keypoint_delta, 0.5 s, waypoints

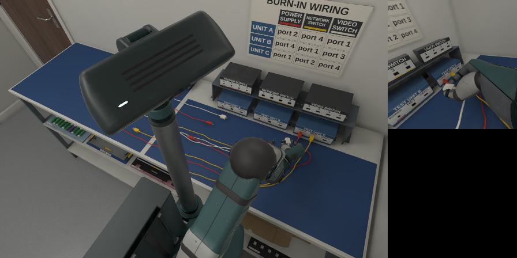R 311 860 576, 1 50 86, 100 0 -2, 6, tips 15 33 124, 15 64 126, 7 45 63. Base. Camera 1819, -8 78 62, 100 10 0

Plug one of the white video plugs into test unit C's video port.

R586490428549499500535498492t502517494i503482494m500500500 B500500500
